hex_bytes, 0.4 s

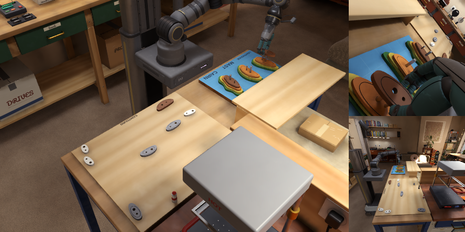R 385 816 1278, 0 100 0, -63 0 -77, 29, tips 13 19 104, 18 60 105, 3 60 105. Base. Camera 916, -2 69 73, 100 2 0

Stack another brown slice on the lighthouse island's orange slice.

7FD80085B7FC8017E3D42800800800800800800800800800800800800
